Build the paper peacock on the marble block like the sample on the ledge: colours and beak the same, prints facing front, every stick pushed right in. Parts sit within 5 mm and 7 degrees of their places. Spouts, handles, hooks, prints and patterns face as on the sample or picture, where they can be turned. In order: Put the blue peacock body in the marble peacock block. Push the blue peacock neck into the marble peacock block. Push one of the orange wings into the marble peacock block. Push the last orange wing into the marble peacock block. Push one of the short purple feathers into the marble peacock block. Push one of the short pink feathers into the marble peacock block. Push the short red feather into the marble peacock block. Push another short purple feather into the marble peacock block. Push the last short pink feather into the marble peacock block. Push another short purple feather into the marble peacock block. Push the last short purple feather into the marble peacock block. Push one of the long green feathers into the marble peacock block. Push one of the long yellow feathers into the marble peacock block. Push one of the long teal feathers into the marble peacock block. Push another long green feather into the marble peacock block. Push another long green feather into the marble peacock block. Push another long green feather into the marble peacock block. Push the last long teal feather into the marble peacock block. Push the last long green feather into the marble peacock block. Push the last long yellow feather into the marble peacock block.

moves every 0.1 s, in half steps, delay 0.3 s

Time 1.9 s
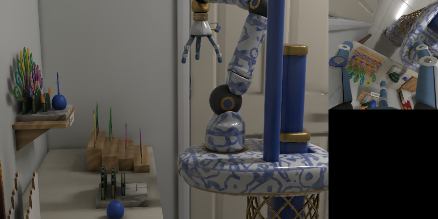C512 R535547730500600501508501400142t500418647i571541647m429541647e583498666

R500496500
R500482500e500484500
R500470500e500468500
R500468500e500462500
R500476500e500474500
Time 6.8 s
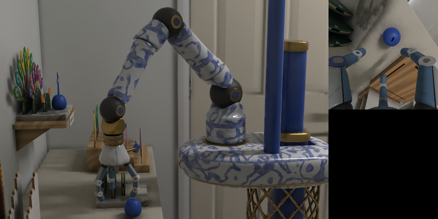C512 R462631587500600500529500404089t500447647i546526647m455526647e502509626

R535494520498500499500
R558494526497498500500
R574496528498498499500
R565500522498498499500
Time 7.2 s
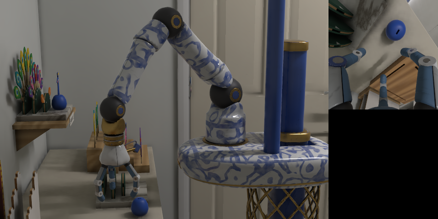C512 R463631588500600500529500404089t500447647i546526647m455526647e503508626

R545502512
R523502506
hold
hold
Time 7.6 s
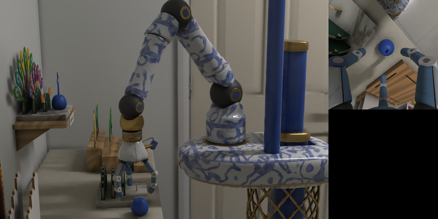C512 R477630593500600498530498405089t500447647i546526647m454526647e509502630

hold
R500506500t500503500i498499500m502499500
R501514498t500505500i496497500m504497500
R501520498
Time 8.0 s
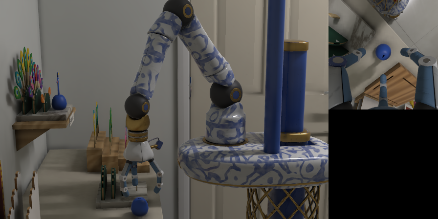C512 R480631594500600498530498405089t500447647i546526647m455526647e511501630

R500522500t500505500i496497500m504497500
R500526500t500505500i496498500m504498500
R500526500t500505500i495498500m504498500
R500526500t500505500i495498500m505498500
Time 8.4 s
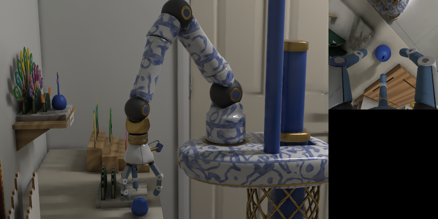C512 R480633593500600498530498405082t500451647i543524647m457524647e509503629

R500526500t500505500i496498500m504498500
R500524500t500505500i496497500m504498500
R500518500t500505500i496497500m504497500
R500512500t500505500i496497500m504497500
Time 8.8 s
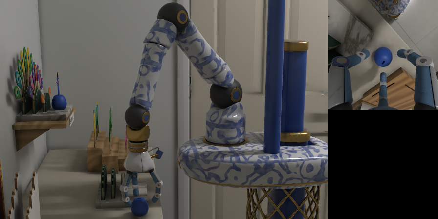C512 R480639594500600498530498405072t500457647i538522647m461522647e506506626

R500508500t500506500i495498500m504497500
Rt500506500i495498500m505498500
Rt500506500i495498500m505498500
R500500500t500506500i495497500m505498500
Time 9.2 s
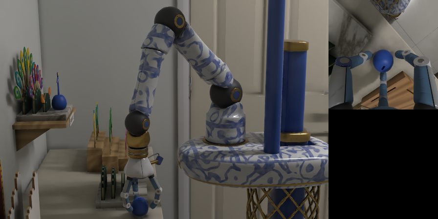C512 R480643593500600498530498405061t500463647i534519647m466520647e504509624

Rt500506500i496497500m504497500
Rt500502499i498499499m502499499
Rt500514495i482490493m518489493
R500492503501502498500t500526487i467481481m533481481
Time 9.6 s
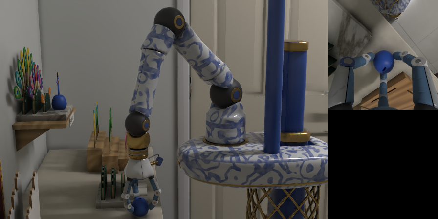C512 R480644593500600498530498405050t500469647i529517647m471517647e504509624

R500480503501506498500t500535481i459476471m541476471
R499466504500516500500
R499456504500526500500m540476472
R500450507500532500500t500532482i461477473m539476473
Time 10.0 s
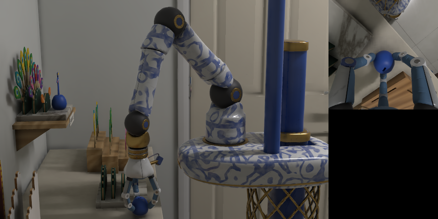C512 R480643594501600499529498404045t500472646i527516646m473516646e504509624

R499446512500534500500
R500444514500536500500
R501444516501538498500
R501448516501538498500
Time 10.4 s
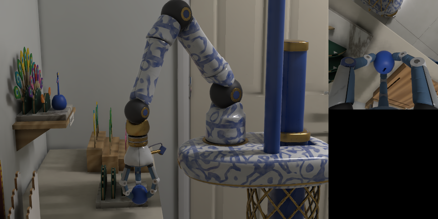C512 R480633595500600498510498400044t500473646i526516646m473516646e509503628

R502450518500536500500
R502452521502536501500
R504454522503536500500
R501460526501536498500
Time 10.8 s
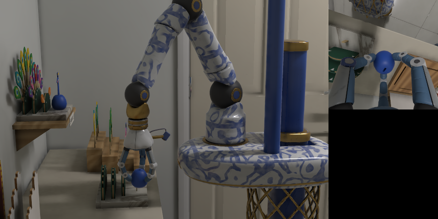C512 R480621598500600498481498402044t500473646i526516646m473517646e518496633

R502464528501536498500
R502468531501536498500
R502474531500536500500
R500482534500536500500
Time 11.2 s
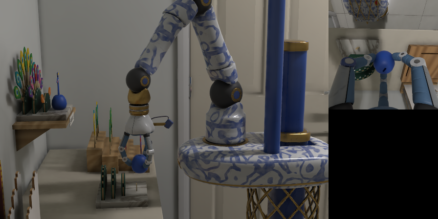C512 R480612604500600499455499411044t500473646i526516646m473517646e525492638

R499488536503536500500
R498498538503536500500
R498506538500536500500
R495512538500536500500
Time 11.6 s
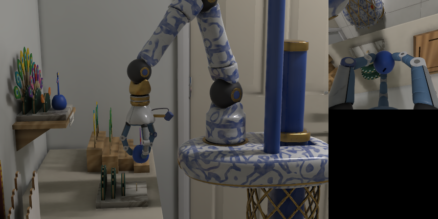C512 R481607611500600499433499426044t500473646i526516646m473517646e531489643

R493520537503536500500
R491530537503536500500
R489536536500536500500
R487542535500536500500
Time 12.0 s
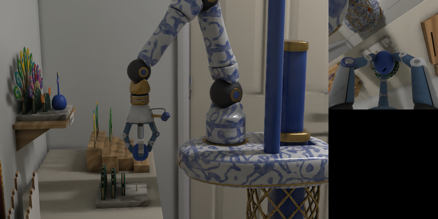C512 R480609619500600499415500447044t500473646i526516646m473517646e532488645

R484548533502536501500
R485550528502534501500e460520477
R485548524500530500500
R491538516500520500500
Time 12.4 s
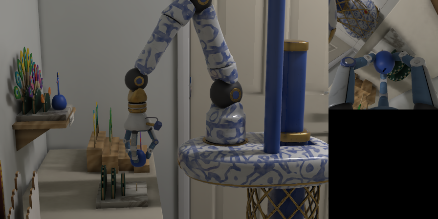C512 R477617627500600500404500472044t500473646i526516646m473517646e526490644

R494528508502510501500
R498514503
hold
hold
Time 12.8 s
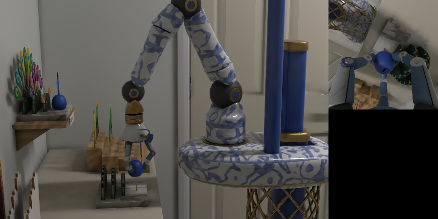C512 R474627632501600500400501491044t500473646i526516646m473517646e517495640

R500500500499500502500
R503504500
R504508498497500500500
R505508496
R504508498499502502500
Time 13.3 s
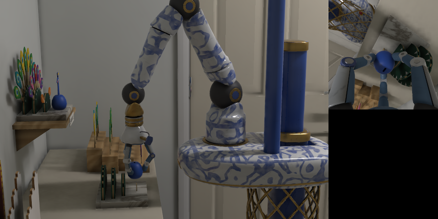C512 R474628632500600500400500492044t500473646i526516646m473517646e516496639

R501510498499502502500
R501510498i460477472m539475472
R501510498
R503512500499500502500
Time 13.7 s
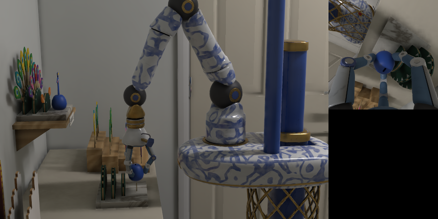C512 R475630631499600499400499493044t500473646i526516646m473517646e515496639

R501512498
R500510500
R500510500
R500512500
